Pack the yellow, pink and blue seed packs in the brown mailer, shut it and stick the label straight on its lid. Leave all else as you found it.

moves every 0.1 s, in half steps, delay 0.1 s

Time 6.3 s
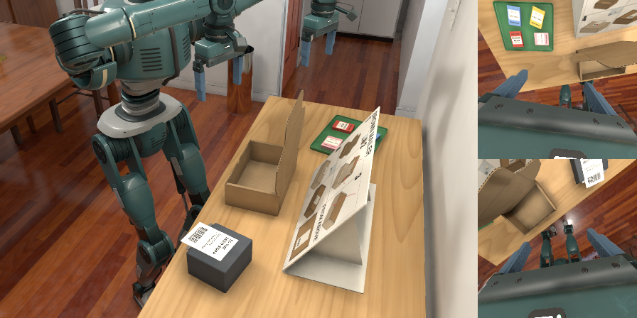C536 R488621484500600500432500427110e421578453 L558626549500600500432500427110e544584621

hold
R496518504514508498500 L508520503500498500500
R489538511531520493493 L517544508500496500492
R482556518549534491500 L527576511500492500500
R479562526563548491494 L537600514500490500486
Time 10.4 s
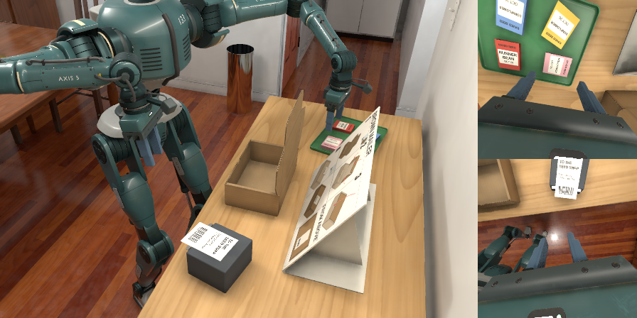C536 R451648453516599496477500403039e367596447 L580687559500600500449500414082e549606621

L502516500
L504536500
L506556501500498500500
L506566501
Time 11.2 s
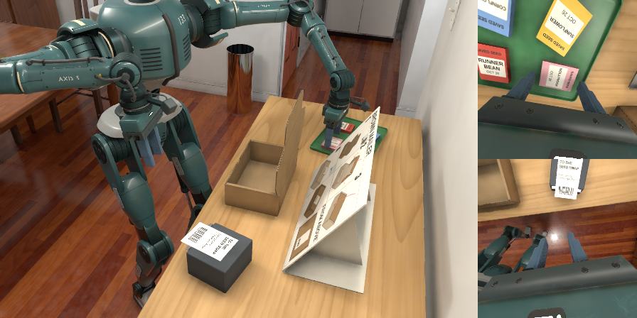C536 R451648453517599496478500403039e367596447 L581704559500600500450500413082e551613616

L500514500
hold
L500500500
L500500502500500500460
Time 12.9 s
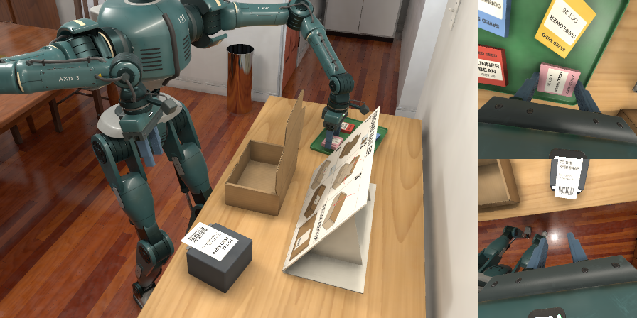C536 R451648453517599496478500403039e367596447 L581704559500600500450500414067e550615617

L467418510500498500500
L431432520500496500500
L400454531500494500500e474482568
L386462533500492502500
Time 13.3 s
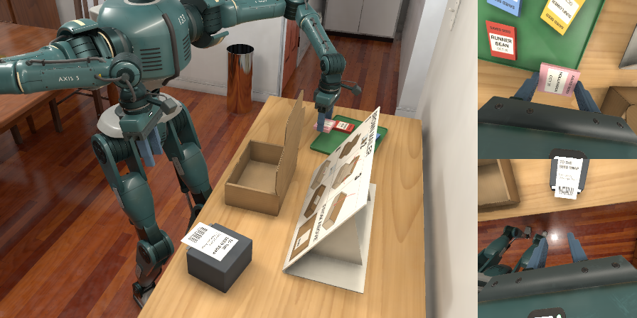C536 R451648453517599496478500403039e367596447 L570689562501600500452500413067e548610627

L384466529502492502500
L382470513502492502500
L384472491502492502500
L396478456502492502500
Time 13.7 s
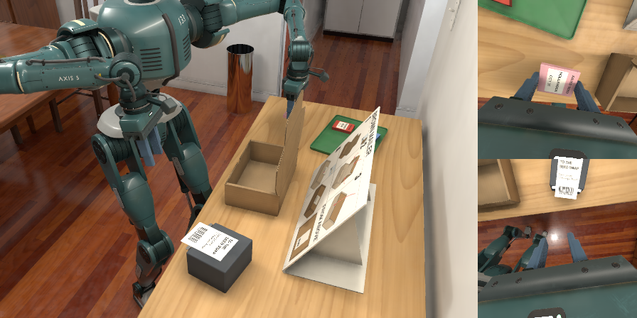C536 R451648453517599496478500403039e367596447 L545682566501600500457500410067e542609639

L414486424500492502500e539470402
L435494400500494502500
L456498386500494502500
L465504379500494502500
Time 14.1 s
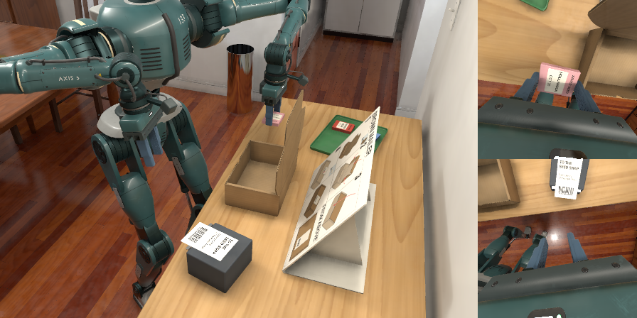C536 R451648453517599496478500403039e367596447 L528679548500600501462501408067e549604620

L469504378e503494364
L472504376498496500500e490496370
L471508378498494500500e481504379
L472524388498494502500e476518393
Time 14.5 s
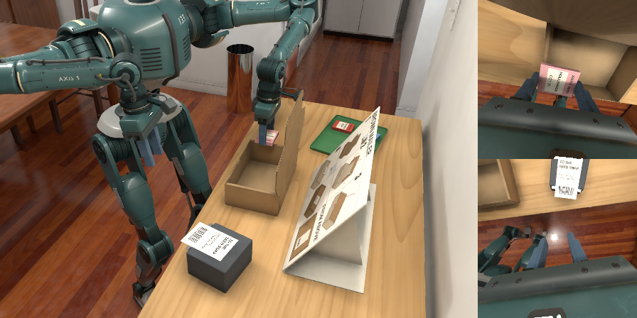C536 R451648453517599496478500403039e367596447 L522680521500600501466501406067e551602590

L478544405498496502500e472530406
L487572440e481544439
L494592477e488552464
L500588496
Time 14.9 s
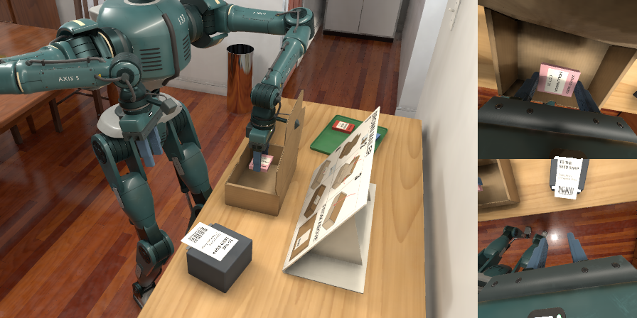C536 R451648453517599496478500403039e367596447 L518692504500600501468500405067e545609569

L500574500
L500554500
L500538500
L500518500
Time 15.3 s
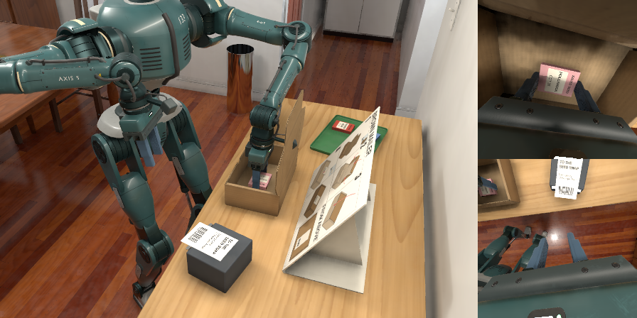C536 R451648453517599496478500403039e367596447 L518706504500600500468500405067e544618567

hold
hold
L500500500500500500515
hold
hold
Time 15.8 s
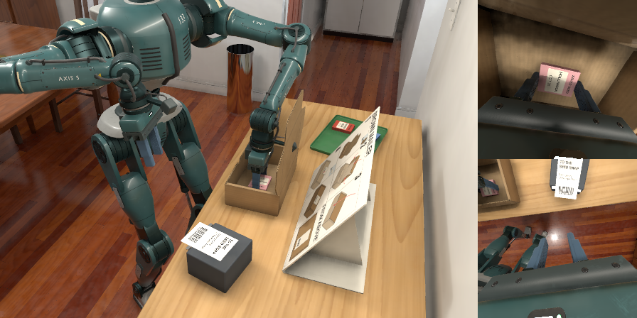C536 R451648453517599496478500403039e367596447 L518708504500600500468500405069e544620566

hold
L500498500
L500478500
L500452500
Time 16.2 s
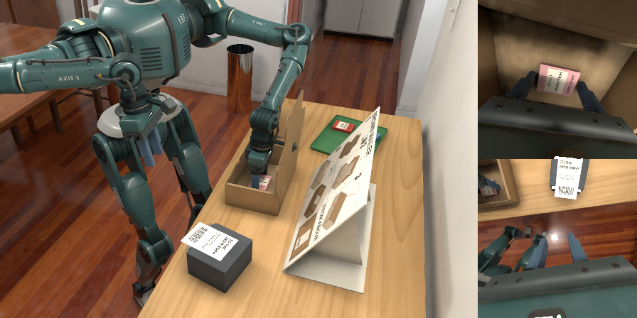C536 R451648453517599496478500403039e367596447 L518708504500600500468500405082e544619566

Re500502500 L502426500e507452509
L502406502
L506396519502502500500
L514402540502506500495
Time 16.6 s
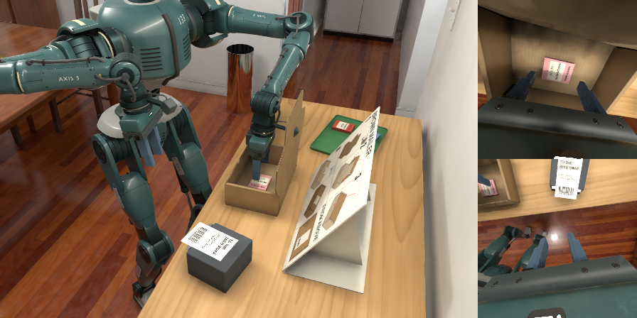C536 R451648453517599496478500403039e367596447 L518692504500600500468500405082e545610569

L528426572500510500500
L537448601500514500497e524468609
L539458615500516500500e516472625
L541460619502516500497
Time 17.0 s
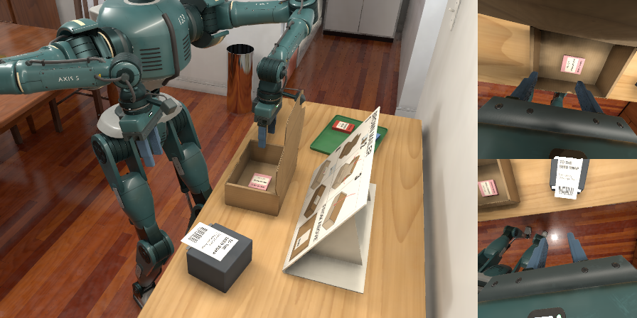C536 R451648453517599496478500403039e367596447 L523675519500600499461500408074e550601587

L545464616502516500500
L556468611502518500497
L573480599502520500500
L593494583502520500500
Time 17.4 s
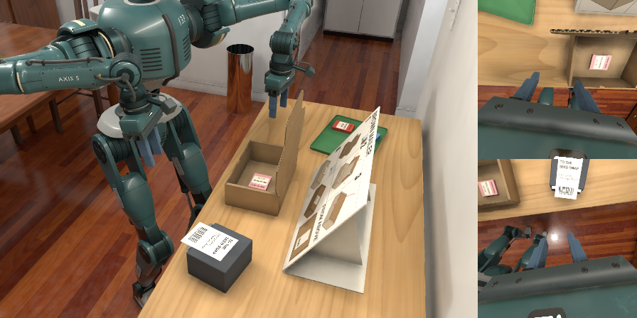C536 R451648453517599496478500403039e367596447 L533666545500600499450499414068e549600618

L611512555502520498500e481518560
L622528528502520498500e494508519
L624540504502518500500
L624548488500516500500
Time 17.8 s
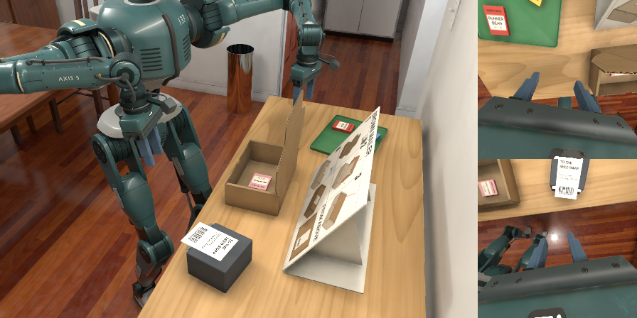C536 R451648453517599496478500403039e367596447 L556667558500600500437499422068e545604632

L621552477500516498500
L621554475500516498500
R500500500 L617552477500516498500
L609548478500514496500e515518417
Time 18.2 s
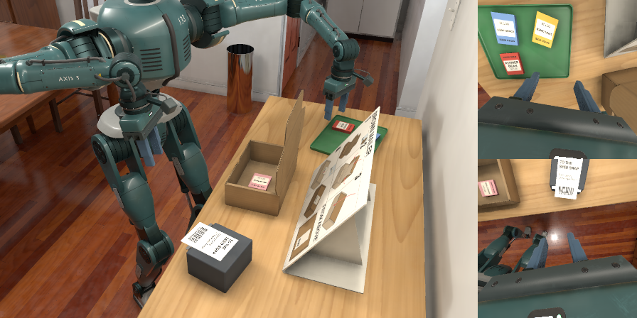C536 R451648453517599496478500403039e367596447 L582678554499600500428499431068e550607620

L582536483500510496500
L554524488500506498500
L529516495500504498500
hold
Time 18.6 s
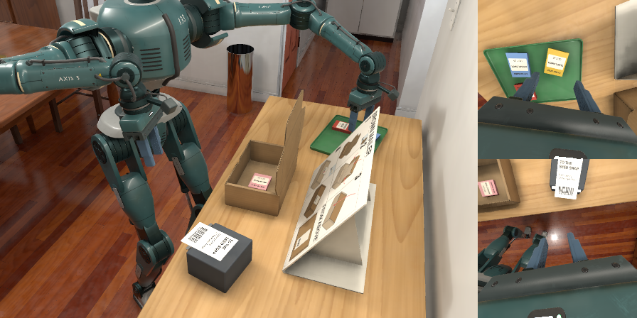C536 R451648453517599496478500403039e367596447 L600685551499600500423499437068e552611605

hold
hold
L502518500
L504538498
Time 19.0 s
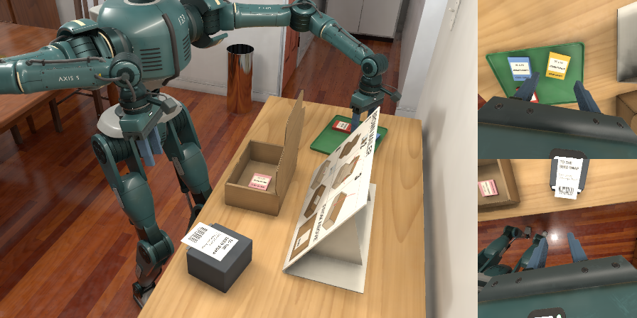C536 R451648453517599496478500403039e367596447 L601686551500600500422500437068e552612604

L504560498
L504572500500502500500
L502564500
L500550500
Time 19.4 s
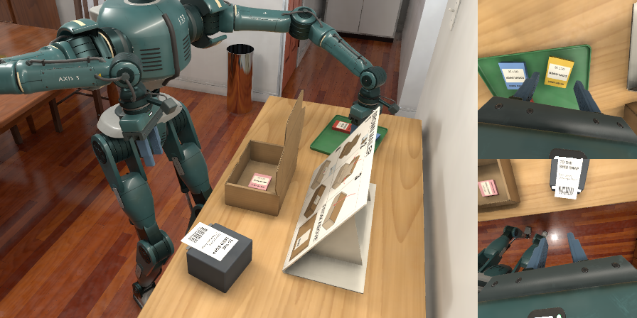C536 R451648453517599496478500403039e367596447 L602698551500600500422500438068e552619600

L500538500
L500528500
L500516500
hold
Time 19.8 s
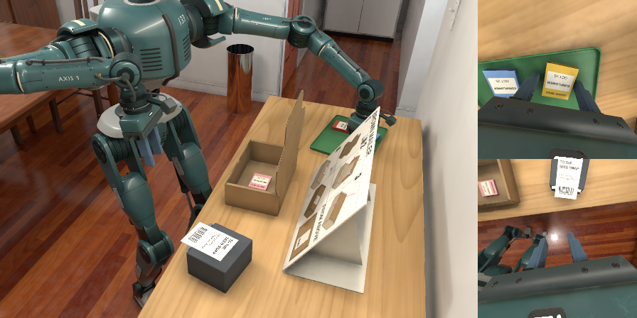C536 R451648453517599496478500403039e367596447 L602708551500600500422500438068e551624597

hold
hold
L500500500500500500460
L500500500500500500460
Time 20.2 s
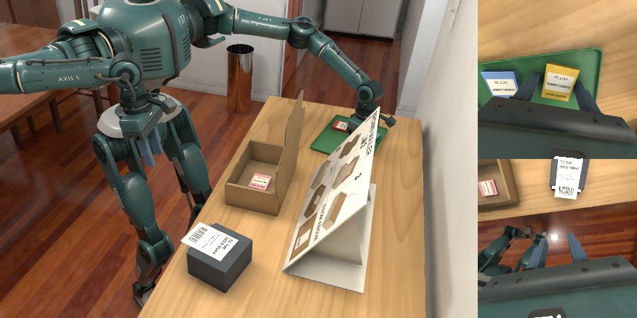C536 R451648453517599496478500403039e367596447 L602708551500600500422500438067e551624597

L500500500500500500460
L500502500500500500460
L500502500500500500490
L500502500500500500490
L500502500500500500490
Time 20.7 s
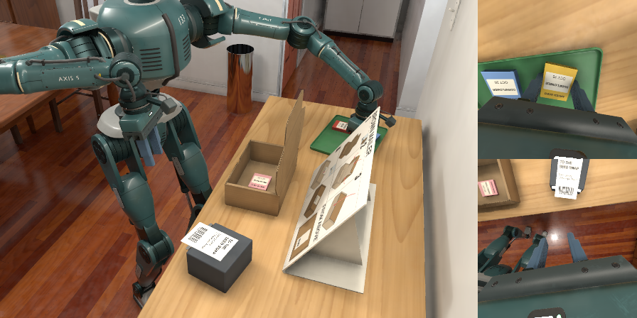C536 R451648453517599496478500403039e367596447 L602708551500600500422500438052e551624597

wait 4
L500478500e501482508
L496454502e504466519
L481428510500496500500e505454543
L460418520500494500500e502446569
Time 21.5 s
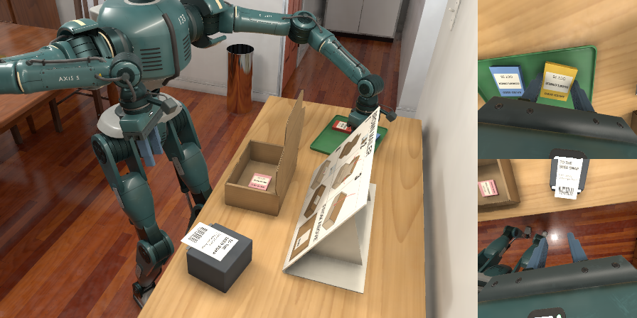C536 R451648453517599496478500403039e367596447 L601701551500600500422501438052e552620599

L430436532500492502500e492454588
L405462544500488502500e485470597
L392474548500486502500e477480598
L384474551500486502500
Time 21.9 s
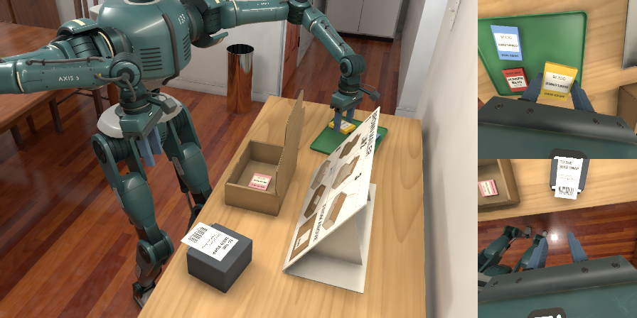C536 R451648453517599496478500403039e367596447 L585689559501600500427500432052e550611618

L381474553500486502500
L382474551500486502500
L377474539502484502500
L375474520502482502500
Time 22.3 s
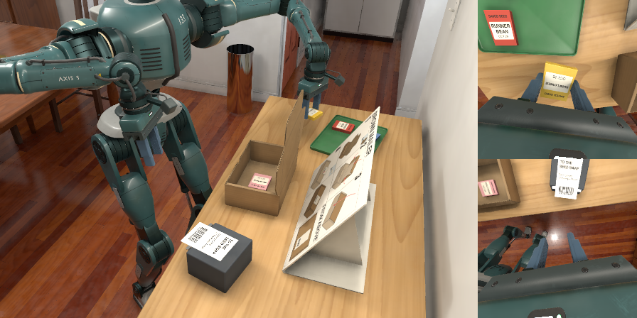C536 R451648453517599496478500403039e367596447 L558683569500600500435500424052e542610639

L383478483502480502500
L393484446502478502500e533478437
L417492412500480502500
L442498389500484502500
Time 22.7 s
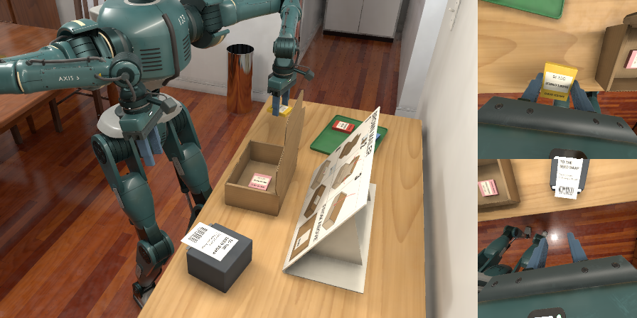C536 R451648453517599496478500403039e367596447 L534679562500600500447501415052e543609637

L457502377500486502500
L466504373500486500500
L468504372498486500500e506490356
L468504370498486502500e493492364
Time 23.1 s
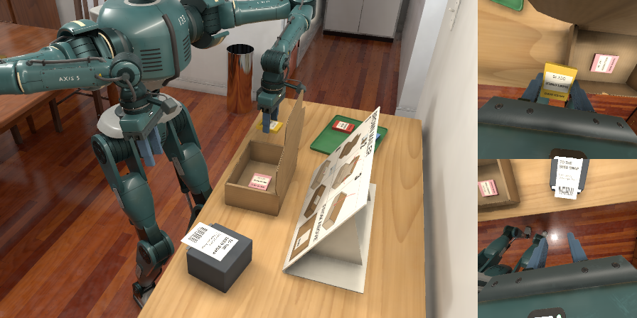C536 R451648453517599496478500403039e367596447 L525679535500600501457501410052e552605606

L468508372498486502500
L470514376498486500500
L476546407498490500500
L486580446
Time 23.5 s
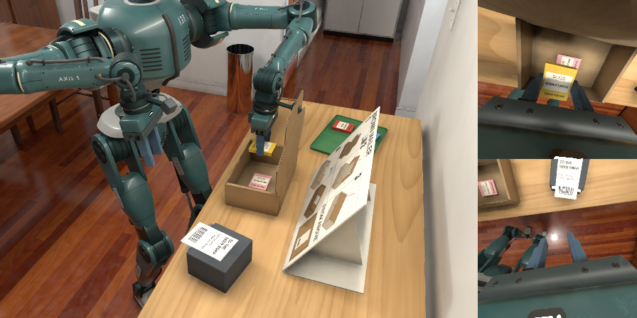C536 R451648453517599496478500403039e367596447 L519682509500600501467501406052e548606577

L494592477498498500500e488546464
L499582492
L500562498
L500544500
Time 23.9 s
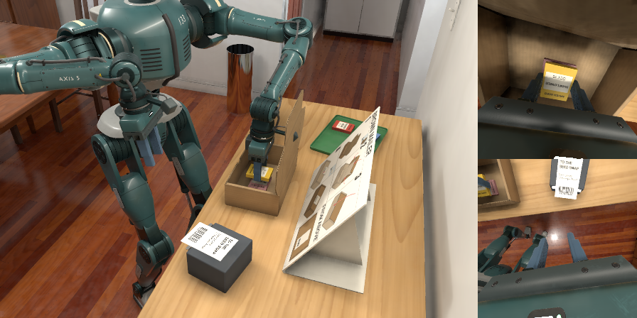C536 R451648453517599496478500403039e367596447 L518701504500600501468501405052e545615568

L500524498
hold
L500502500
hold
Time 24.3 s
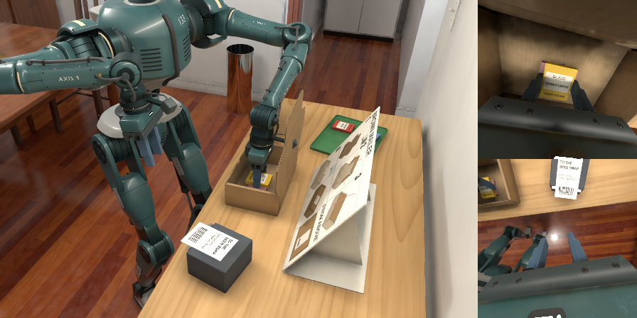C536 R451648453517599496478500403039e367596447 L518705504500600500468500405052e544619567

hold
hold
L500500500500500500514
hold
hold
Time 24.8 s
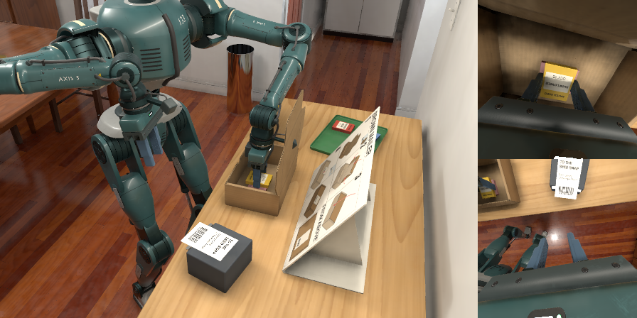C536 R451648453517599496478500403039e367596447 L518705504500600500468500405057e544619567

hold
L500490500
L500470500
L500444500
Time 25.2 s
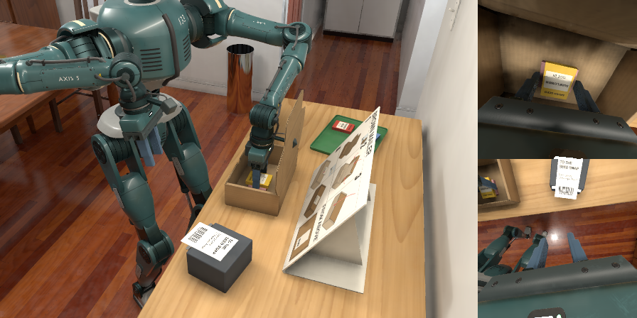C536 R451648453517599496478500403039e367596447 L518703504500600500468500405066e544619567

L500418500
L504406515e509444523
L511416546500504500500e518444552
L519438581500506500500e527460585
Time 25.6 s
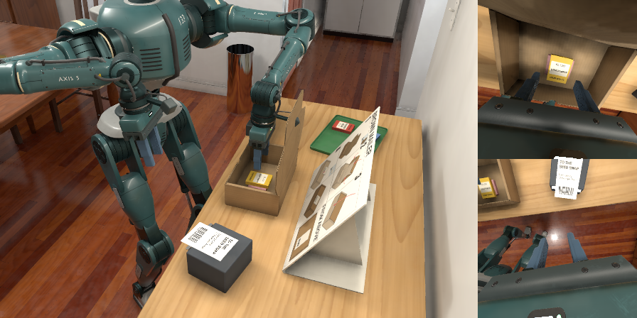C536 R451648453517599496478500403039e367596447 L518685507501600500468500405066e546610571

L526470608500508500500e526478608
L529490622500508498500
L528498626500510498500
L532498628500510498500
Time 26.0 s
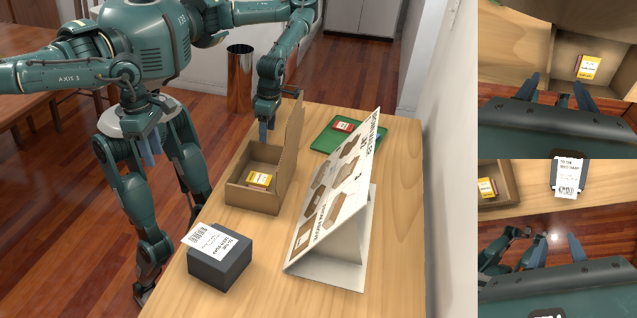C536 R451648453517599496478500403039e367596447 L524679531502600499462500408066e551604594

L536500625500510498500
L549502620500510498500
L566504610500510498500e452518644
L586506592500510496500
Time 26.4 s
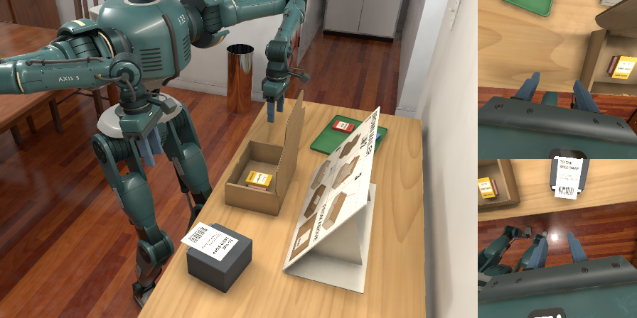C536 R451648453517599496478500403039e367596447 L533679558503600498455499411066e547607627

L607508570500510496500
L619512550500510498500
L628516526500510498500
L634516511500510496500
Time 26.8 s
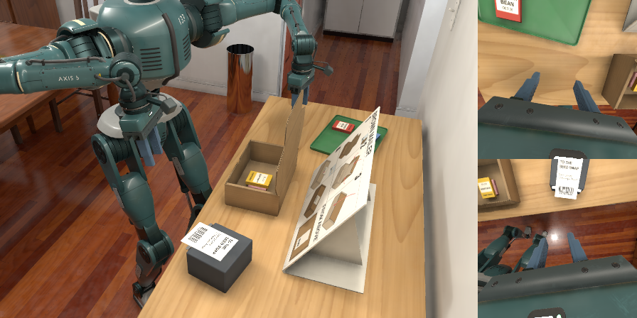C536 R451648453517599496478500403039e367596447 L556680572504600496448499415066e538611646

L635514503500508496500
L635514501500508496500
L635516499500508496500e533492435
L631516499498508496500e534494427
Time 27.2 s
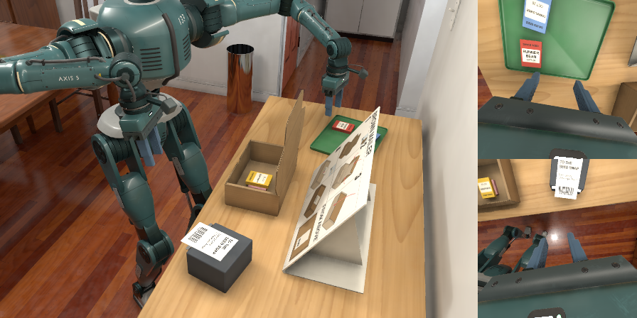C536 R451648453517599496478500403039e367596447 L585683573505600496443499418066e543611638

L629514498498508496500e531500421
L611514500500506496500
L581510499500504496500
L551508498
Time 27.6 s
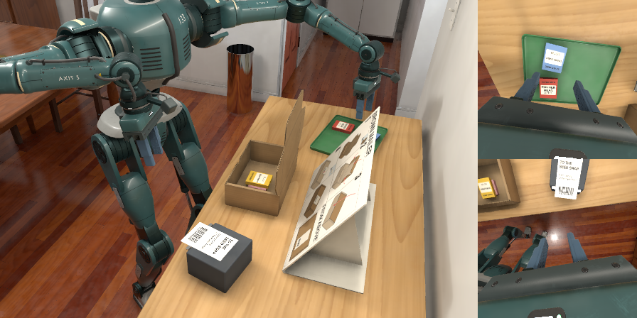C536 R451648453517599496478500403039e367596447 L611686573506600495438499421066e549611622

L524504499500502498500
hold
hold
L502518500
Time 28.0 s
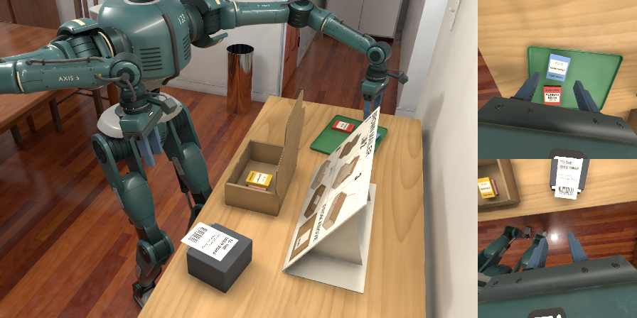C536 R451648453517599496478500403039e367596447 L615687573506600495437500422066e551613615

L502536498
L502558496
L504570496
L504562498
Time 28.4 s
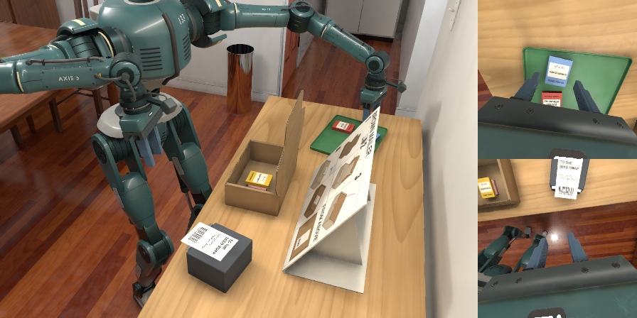C536 R451648453517599496478500403039e367596447 L616696573506600495437500422066e551616613

L502546498
L502534498
L502526498
L500516498
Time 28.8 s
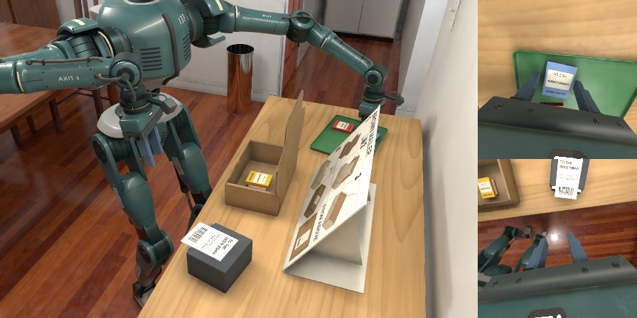C536 R451648453517599496478500403039e367596447 L616706572507600495437500422066e551623608

hold
L500500500
L500500502500500500460
L500500500500500500460
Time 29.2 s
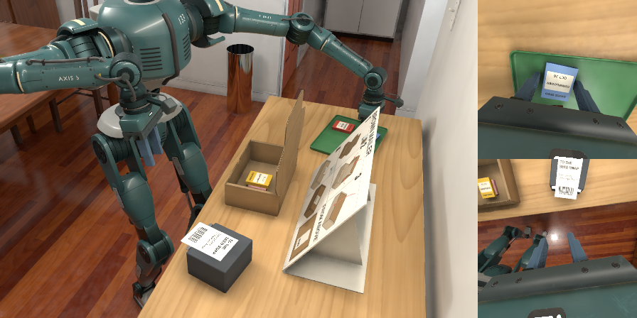C536 R451648453517599496478500403039e367596447 L616707572507600495437500422066e551624607

L500500500500500500460
L500500500500500500460
L500500500500500500490
L500500500500500500490
L500500500500500500490
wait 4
L500476500
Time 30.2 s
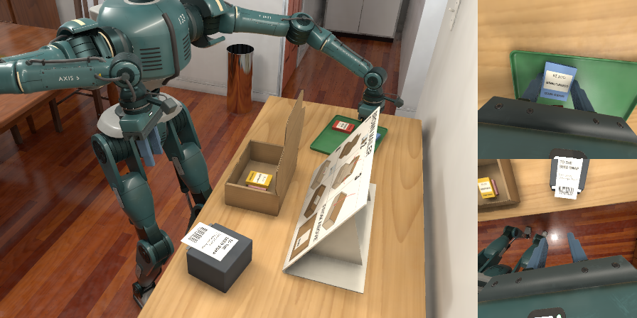C536 R451648453517599496478500403039e367596447 L616707572507600495437500422052e551624607

L498452500e502462518
L478430500500498500500e499446544
L452420497500496500500
L424438498500496500500
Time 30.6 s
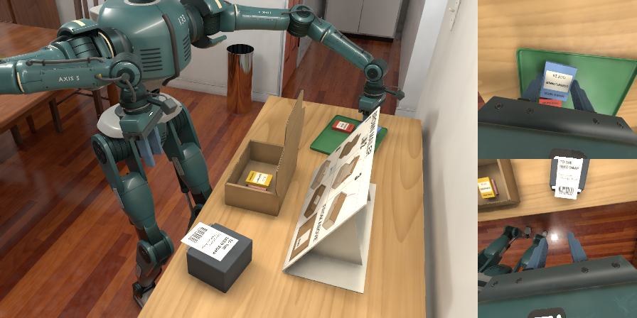C536 R451648453517599496478500403039e367596447 L614698572507600495438500422052e551617613

L400468495500494502500
L384480493500492502500
L374480492500492502500
L370478492500494502500
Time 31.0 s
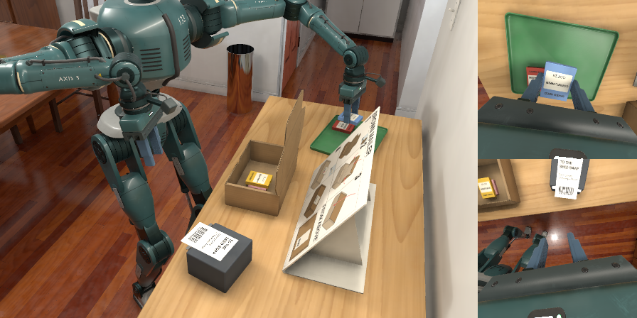C536 R451648453517599496478500403039e367596447 L594689570508600495442500419052e547610630

L370478492500494502500e477496544
L370478492500492502500
L370480490500492502500
L373482480502492502500
